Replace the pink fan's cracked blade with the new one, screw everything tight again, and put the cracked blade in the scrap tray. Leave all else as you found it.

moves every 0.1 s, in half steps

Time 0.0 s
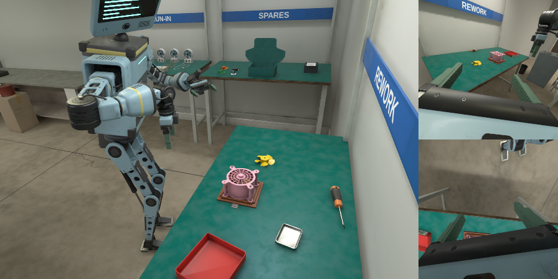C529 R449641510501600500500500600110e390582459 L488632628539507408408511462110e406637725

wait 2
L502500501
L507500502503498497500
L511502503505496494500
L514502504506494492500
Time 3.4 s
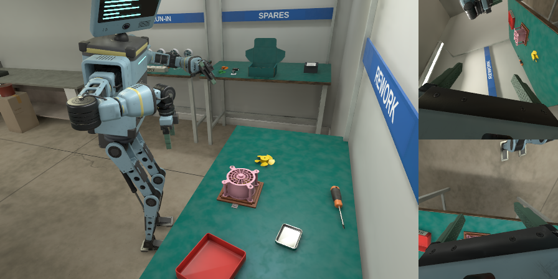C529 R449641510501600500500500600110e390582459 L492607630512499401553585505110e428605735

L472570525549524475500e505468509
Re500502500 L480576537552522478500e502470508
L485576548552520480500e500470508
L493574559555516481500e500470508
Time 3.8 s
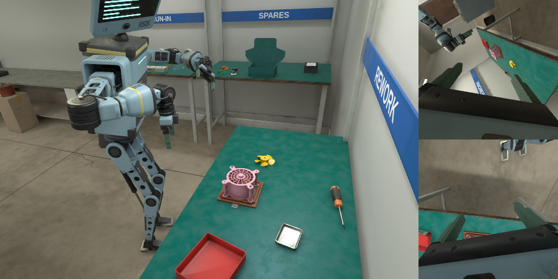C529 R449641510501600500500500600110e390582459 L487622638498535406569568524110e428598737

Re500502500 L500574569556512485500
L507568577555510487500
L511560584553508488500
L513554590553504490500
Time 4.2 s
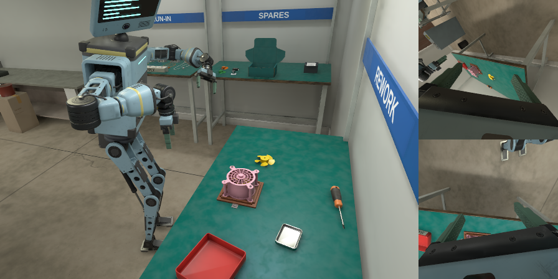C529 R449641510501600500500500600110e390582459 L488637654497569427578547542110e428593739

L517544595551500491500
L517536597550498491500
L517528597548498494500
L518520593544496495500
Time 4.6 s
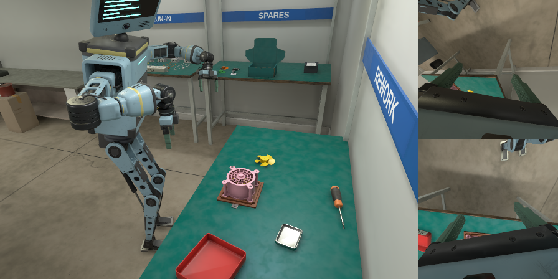C529 R449641510501600500500500600110e390582459 L492645675502590457580524555110e426589740

L519512590542494493500
L518506587538492493500
L514500581536492493500
L512498574532492496500
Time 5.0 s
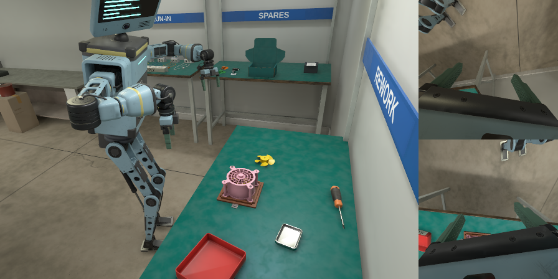C529 R449641510501600500500500600110e390582459 L495647693508598484577504564110e425586741

L512494565528494496500e499484502
Re500500500 L509494556524494497500
L506492548522494495500
L505492543518494497500
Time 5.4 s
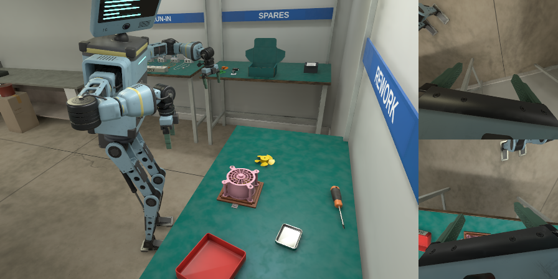C529 R449641510501600500500500600110e390582459 L498645706512599504574489567110e424584742

L504494532514496498500
L503494522510496499500
L502496514
L502500506502498499500
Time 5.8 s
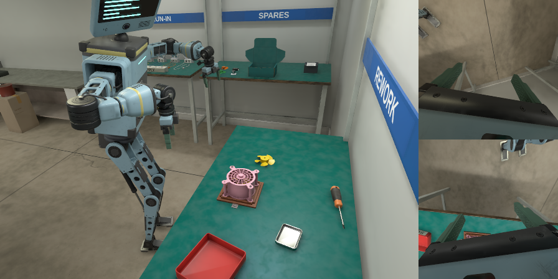C529 R449641510501600500500500600110e390582459 L498644711512599511572483568110e424583742

L501500502
hold
hold
hold
R502500499
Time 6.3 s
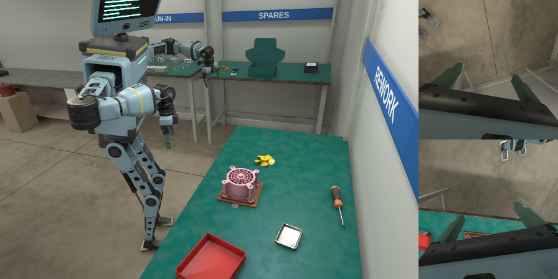C529 R449641510501600500500500600110e390582459 L498644712513599512571483568110e424583742

R508500500499498496500
R518498499500498492500e498506501
R529498498500496485500e498520501
R541496496500494481500
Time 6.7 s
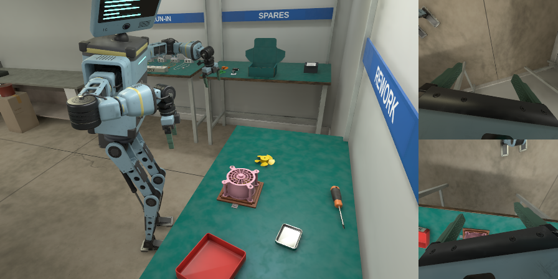C529 R452641509507600500499500600110e390582459 L498644712512599512571483568110e424583742

R551492495499492475500
R561488494497490470500
R571482493496488466500e500500500
R581474492494486460500e501496502
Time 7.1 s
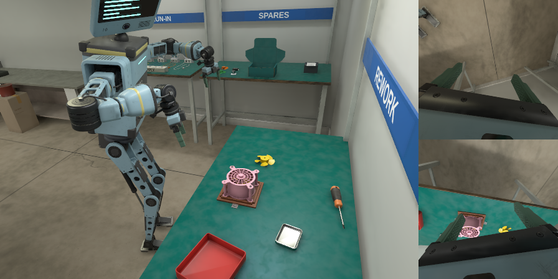C529 R465638508527596499492503600110e390583459 L498644712512599512571483568110e424583742

R588466492492482454500e502500499
R592454493489478451500e501502502
R593446495487474450500e502502501
R594432499484472446500e503502503
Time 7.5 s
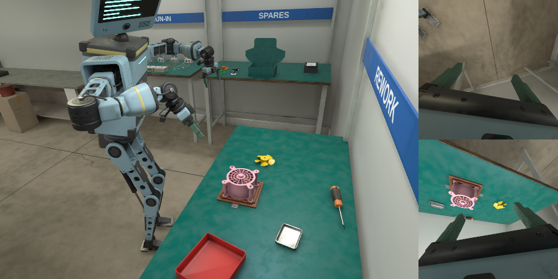C529 R484629506559581500479516596110e391583459 L498644712512599512571483568110e424584742

R589420504478470442500e502504501
R584410508474466441500e502500501
R573404513469464440500e505496503
R563398521465462440500e504498501
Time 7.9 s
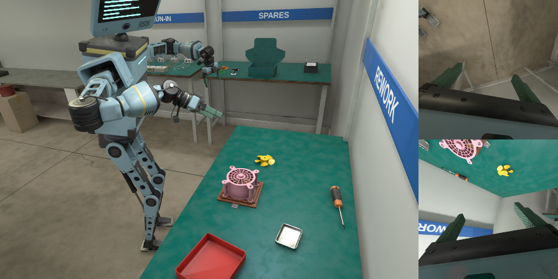C529 R502610508587550505469544584110e392584459 L498644712512599512571483568110e424583742

R549396531459460439500e502500499
R535400539455458441500e504502501
R521400548448458440500e507500502
R506414555445458444500
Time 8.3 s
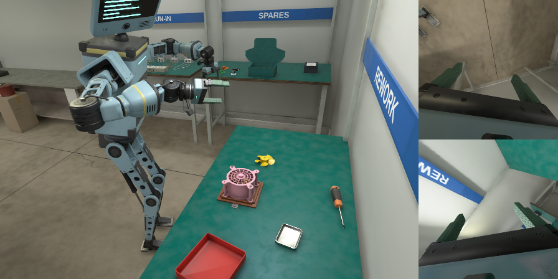C529 R509589516596513523476581553110e393584459 L498644712513599512571483568110e424583742

R495426558441458445500
R483446562440458447500
R475460562437460450500
R471480561433460453500
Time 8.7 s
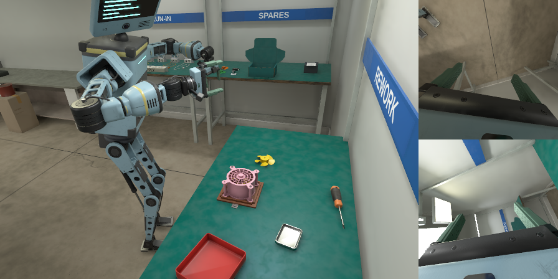C529 R506576528586494551503600507110e394584460 L498644712512599512571483568110e424583742

R467496556432462456500
R467514548431464460500
R467530537433466464500
R470544526434468468500
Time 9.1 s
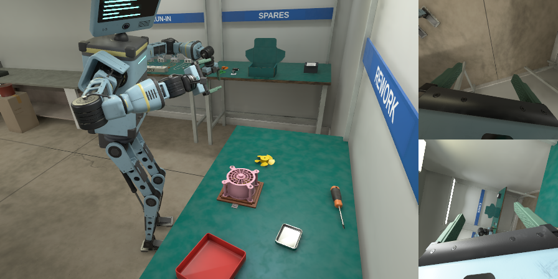C529 R499579539568503573536586463110e395583460 L498644712513599512571483568110e424583742

R475552514435472472500
R480556502436474476500
R483556493437476479500
R487556485442478482500
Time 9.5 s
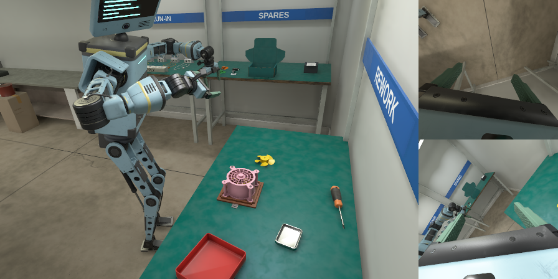C529 R494591540556528578559552439110e397583460 L498644712513599512571483568110e424583742

R490554476445482485500
R493552471450484488500
R496544468455486491500e504492501
R498538467460488493500
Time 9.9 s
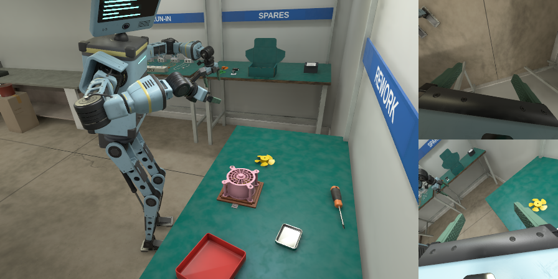C529 R493602534550551570571522433110e398582460 L498644712513599512571483568110e424583742

R498530467465490494500
R499530471470494497500
R501520477476496497500
R500514481483496499500
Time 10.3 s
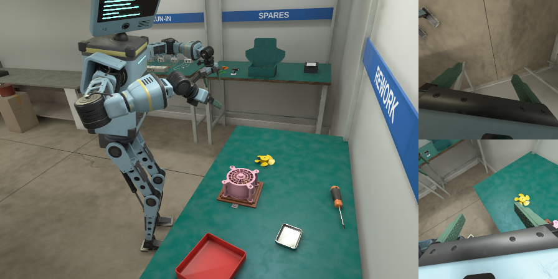C529 R493607527549564559575504434110e398582460 L498644712513599512571483568110e424583742

R500508487489496499500
R498504494494498500500
hold
R500500500
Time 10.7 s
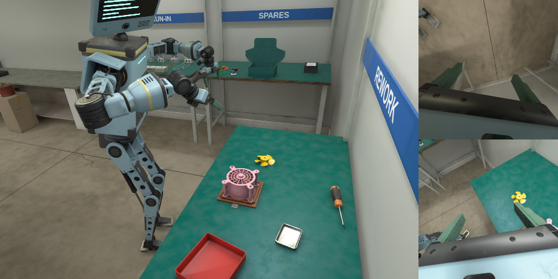C529 R493609526548567556576500435110e398582460 L498644712513599512571483568110e424583742

hold
hold
R500508500e500502500 L500508500e502514501
R502528499501500502500e504518499 L498528499501502504500e505548503
R502550499501500504500e508538498 L496552499e507580504
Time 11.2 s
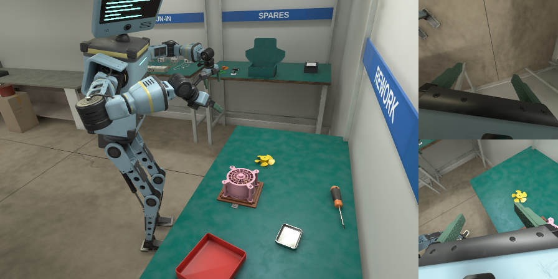C529 R493613526547568557576501435110e399583460 L498649711511599512572484567110e424587742

R500554500e505544496 L498556501501500502500e504590507
R500546500e499538496 L501546502e502588508
R498532501e497530497 L502530499499500496500e502582506
R498516501501500496500e495524497 L502518499e501574504
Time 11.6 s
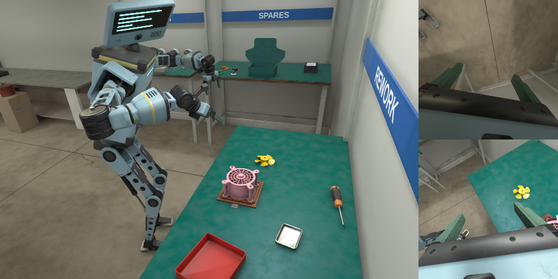C529 R493623526547568557576501435110e399592459 L498659711511599512572484567110e425606743

R499500498 L504500501501500496500e500550500
R499494498 Le501524498
R500494500
R500504500500500500500
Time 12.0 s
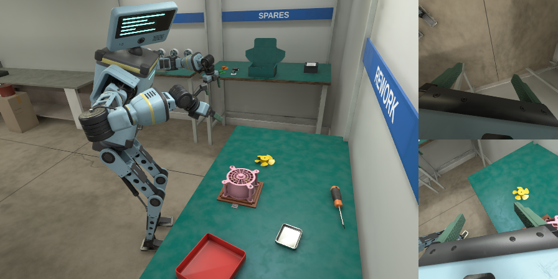C529 R493622526548567557576500435110e399594459 L498658712513598512572482567110e425613743

L500502500
hold
B502498497
B506495491
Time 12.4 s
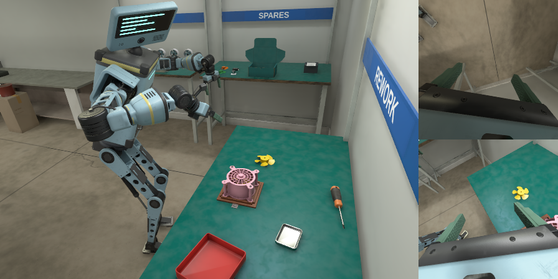C529 R492622525549567556576500435110e398593459 L499658711513598512572482567110e426613743

B511491482
B516487474
B520482467
B525478460
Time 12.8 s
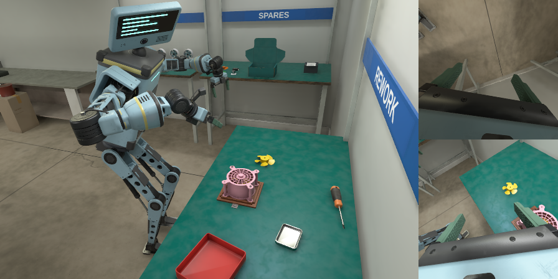C529 R493622509553567552570500429110e394593452 L515658694514598511578483561110e441613734

B529474452
B532471446
B535468441
B538465437
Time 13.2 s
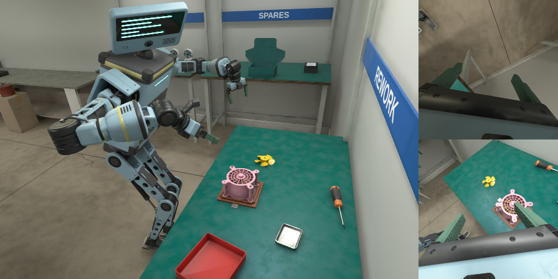C529 R489622478561567543557500418110e383593439 L541658657515598508587483547110e474613710

B540463433
B541461429
B543459426
B544458425
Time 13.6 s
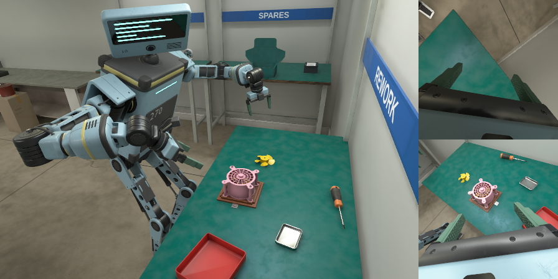C529 R477622440569567529539500408110e365593425 L566658604517598505595483527110e511613671

B544458425
B544459425
B543459426
B542460428
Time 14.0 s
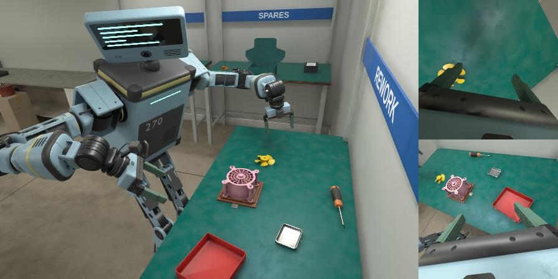C529 R455622404573567513517500401110e343593414 L579658544517598501598483506110e540613621

B541462431
B539464435
B536467439
B533470444
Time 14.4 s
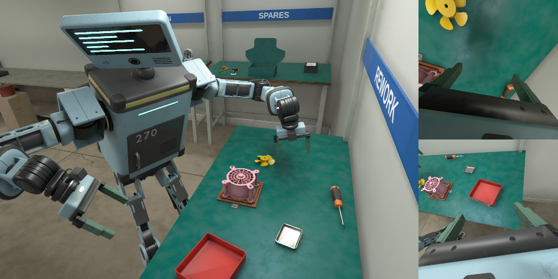C529 R431623377574567499498500400110e322593409 L579658491517598498598483487110e556613573

B529473450
B526477457
B522481464
B518485471
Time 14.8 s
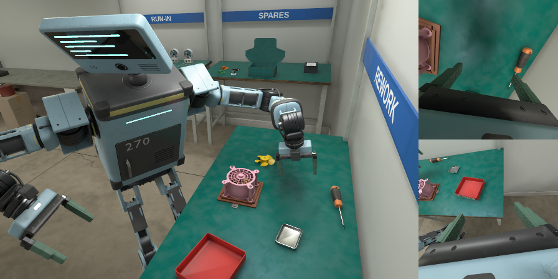C529 R413623363574567490486500401110e308593408 L573658457517598496595483475110e561613539

B513489479
B508493487
hold
hold
